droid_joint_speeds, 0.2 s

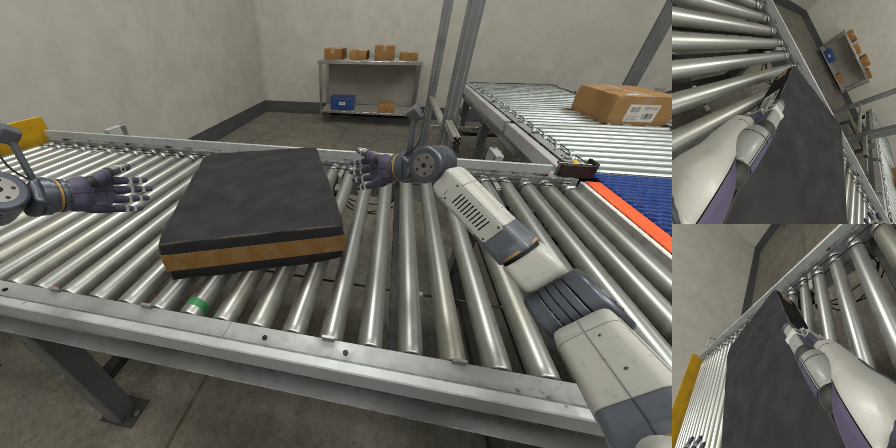R joints 65 34 -42 78 73 -48 92, 750 -122 974, 25 96 -15, 86 -29 -41, 28, tips 56 104 74, 27 143 97, 4 152 103, -18 145 97, -40 124 84. L joints 76 55 -63 70 113 -41 67, 739 302 971, 30 -94 -15, -84 -34 41, 27, tips 55 -104 74, 26 -141 100, 5 -150 106, -17 -145 97, -40 -123 85. Torso joints 514. Base. Head -9 35. Camera 136 -14 1243, 81 -13 -57, -16 -99 0

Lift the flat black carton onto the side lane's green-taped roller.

[0.03, 0.11, 0.01, 0.20, -0.02, -0.09, 0.18, 0.70, 0.000, 0.000, 0.000, 0.000, 0.000, 0.000, 0.000, 0.000, 0.000, 0.000, 0.000, 0.000, 0.000, 0.000, 0.000, 0.06, 0.14, 0.00, 0.22, -0.07, -0.03, 0.19, 0.71, 0.000, 0.000, 0.000, 0.000, 0.008, 0.009, 0.000, 0.000, 0.000, 0.000, 0.000, 0.000, 0.000, 0.000, 0.000, 0.000, 0.000, 0.000, 0.00, 0.00, 0.00]
